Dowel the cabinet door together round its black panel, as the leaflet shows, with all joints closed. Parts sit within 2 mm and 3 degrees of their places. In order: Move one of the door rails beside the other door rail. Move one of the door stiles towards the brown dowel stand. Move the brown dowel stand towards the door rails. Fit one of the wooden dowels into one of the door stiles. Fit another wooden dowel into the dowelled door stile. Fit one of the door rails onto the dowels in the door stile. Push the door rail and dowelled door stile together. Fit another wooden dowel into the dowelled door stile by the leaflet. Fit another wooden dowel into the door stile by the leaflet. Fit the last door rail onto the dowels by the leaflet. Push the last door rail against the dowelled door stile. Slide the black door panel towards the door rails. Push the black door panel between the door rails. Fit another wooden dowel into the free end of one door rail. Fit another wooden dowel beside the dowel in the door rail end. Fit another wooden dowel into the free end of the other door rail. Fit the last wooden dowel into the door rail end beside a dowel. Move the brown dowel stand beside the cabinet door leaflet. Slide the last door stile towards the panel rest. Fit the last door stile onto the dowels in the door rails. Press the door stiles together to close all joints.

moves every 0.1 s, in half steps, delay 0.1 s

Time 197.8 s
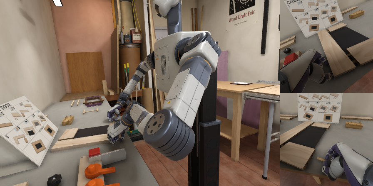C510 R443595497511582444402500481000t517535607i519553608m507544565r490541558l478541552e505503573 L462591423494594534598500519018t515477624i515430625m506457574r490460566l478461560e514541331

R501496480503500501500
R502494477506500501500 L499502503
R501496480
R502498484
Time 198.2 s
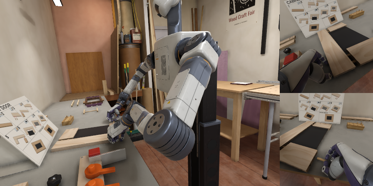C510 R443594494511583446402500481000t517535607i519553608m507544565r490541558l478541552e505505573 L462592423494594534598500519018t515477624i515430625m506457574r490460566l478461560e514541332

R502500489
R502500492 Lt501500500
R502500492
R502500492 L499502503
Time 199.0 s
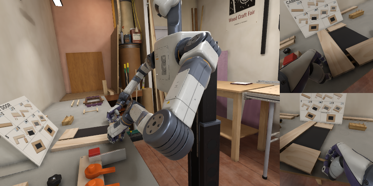C510 R444594490511584446402500481000t517535607i519553608m507544565r490542558l478541552e506508572 L461592424494594534598500519018t514477624i515430625m506457574r490460566l478461560e514542332

R501500494t501503498i500497498 L499502503
R501500497t500501499i500499499 L500502500
R499500503t500499500i500501500 L502502496t502500500
R499500506t500496501i500503500 L501502494
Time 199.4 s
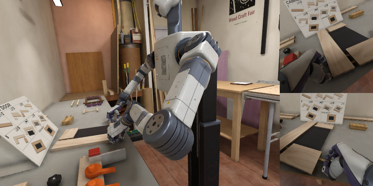C510 R444594490511583446402500481000t517535606i519554608m507544565r490542558l478541552e506508572 L462592423494594534598500519018t515476624i515430625m506457574r490460566l478461560e514541332

R497500507t500494501i500505500 L501502494
Rt500496500i499508500m500499504r500498503l500500502
R499500503t500500499m500500506r500497504l500499503
Rm500499507r500499506
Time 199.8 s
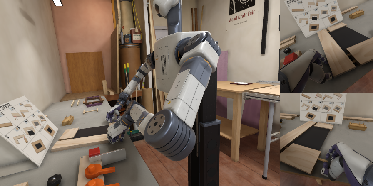C510 R444594490511583446402500481007t517531607i518561608m507544568r490540560l478541553e506507573 L462592423494594534598500519018t516477624i515430625m506457574r490460566l478461560e515541332

Rm500500505l501498504
Rm500500503r500501503 Lt499501501
R499490503m500500502r500500502l501499503 L501500497
R497470509503500501500r500500502l500500502
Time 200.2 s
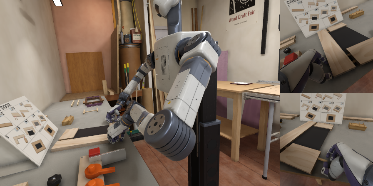C510 R444593491511583446402500481006t517532606i518563608m507543574r490540565l479539558e506507573 L462592423494594534598500519018t517477625i515430625m506457574r490460566l478461560e515541331

R496462512l500500502 L502500499t498501500
R497468507
R499478503 L500500500t498501500
R499480503 Lt498501500
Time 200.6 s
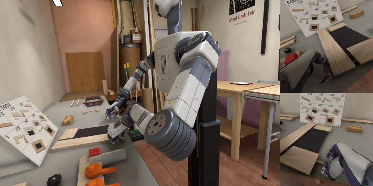C510 R443587492510584447402500481006t517532606i518563608m507543574r490540566l479539559e505499574 L462592423494594534598500519018t516477625i515430625m506457574r490460566l478461560e515541331

R499480503
R499480503
R498482501 L500500500
R498490501 Lt498500499
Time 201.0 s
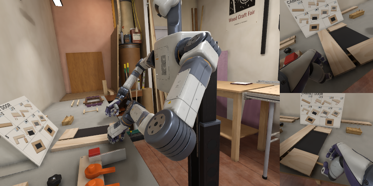C510 R443583493510584447402500481006t517532606i518563608m507543574r490540566l479539559e505495574 L462592423494594534598500519019t515477625i515430625m506457574r490460566l478461560e515541331

Re510506501
Re517516503
Re518520502 Lt501500500
Re521522503
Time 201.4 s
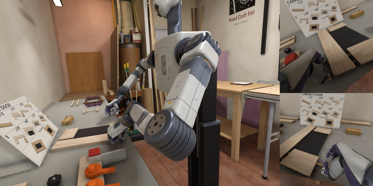C510 R443583493510584447402500481006t517532606i518563608m507543574r490540566l479539559e507497575 L462592423494594534598500519019t513477624i515430625m506457574r490460566l478461560e515541331

Re523526502
Re530534502
R496498498501500502500e536544500
R477484484508500509500e530564492
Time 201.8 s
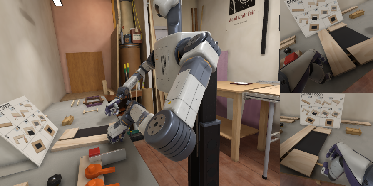C510 R442583493510585448402499481006t517532606i518563608m507543574r490540566l479539559e513504575 L462592423494594534598500519019t514477624i515430625m506457574r490460566l478461560e515541331

R452466468516502516500e515586480
R430460458522502522500e495604467
R422466459526502524500
R417474469530500523500
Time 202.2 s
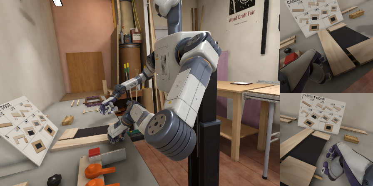C510 R430577486498591459402490481006t517532606i518563608m507543574r490540566l479539559e513523569 L462592423494594534598500519019t514477624i515430625m506457574r490460566l478461560e515541331

R417482481532500519500
R420490492534498518500
R420494499534498518500
R420498506533496516500
